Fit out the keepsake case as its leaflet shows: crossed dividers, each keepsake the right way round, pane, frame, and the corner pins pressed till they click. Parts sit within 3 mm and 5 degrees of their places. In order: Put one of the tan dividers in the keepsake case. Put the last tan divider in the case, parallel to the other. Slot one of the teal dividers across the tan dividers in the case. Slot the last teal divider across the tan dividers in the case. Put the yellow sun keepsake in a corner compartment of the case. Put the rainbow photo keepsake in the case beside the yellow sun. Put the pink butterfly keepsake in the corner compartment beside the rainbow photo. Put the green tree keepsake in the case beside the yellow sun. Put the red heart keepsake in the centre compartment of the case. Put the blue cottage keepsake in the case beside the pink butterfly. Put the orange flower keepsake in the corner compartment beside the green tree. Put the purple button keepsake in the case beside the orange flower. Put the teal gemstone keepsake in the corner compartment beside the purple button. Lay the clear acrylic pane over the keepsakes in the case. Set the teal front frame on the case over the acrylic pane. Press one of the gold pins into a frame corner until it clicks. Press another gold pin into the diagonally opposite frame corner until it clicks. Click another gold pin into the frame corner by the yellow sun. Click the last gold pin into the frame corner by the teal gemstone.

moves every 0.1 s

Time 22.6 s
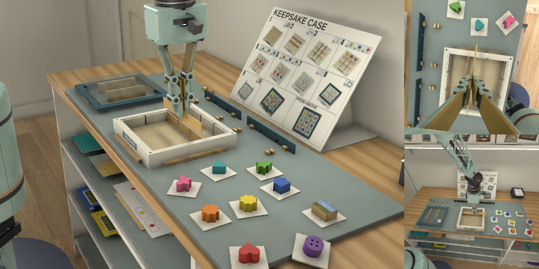C525 R488610525503600500413503451002e420429540

R462504501
R472507500
R485511500
R494513500
R499510500
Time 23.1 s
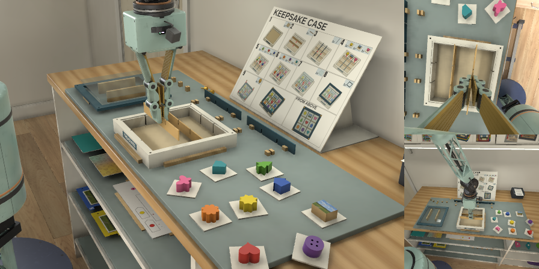C525 R475615525501600500413501451002e417428539

hold
hold
hold
hold
R500501500499500499500
R500503500498500499500
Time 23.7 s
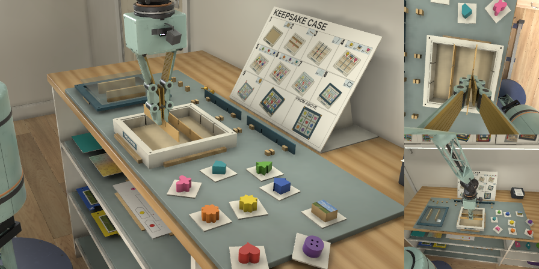C525 R475616525501600500413501451002e418428539

R499503500498500499500
R499503500
R499502501
R499501502
R499501502
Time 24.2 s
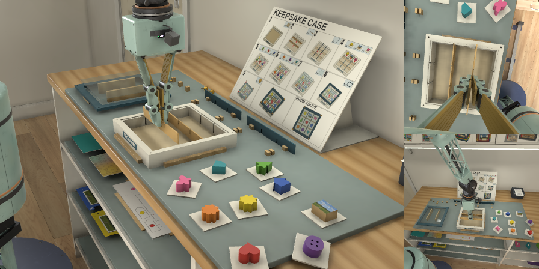C525 R474617525502600498413501451002e419428540

R499501502500500500500
R500502501502500501500
R500503501
R500503500502500501500
R500502500
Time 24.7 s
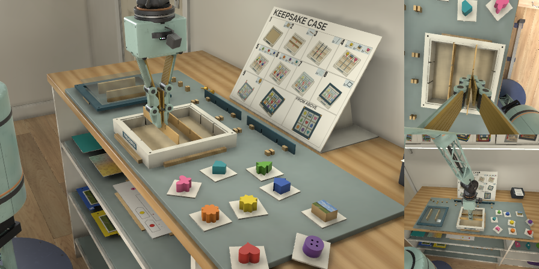C525 R475618525500600501413501451002e420429538

R501502500
R502501501
R503501501
hold
R502501501
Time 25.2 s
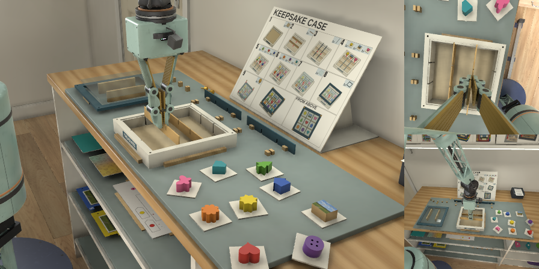C525 R475618526500600500413500451002e421430539

R502501501500500499500
R500502500
R499502499
R499502499
hold
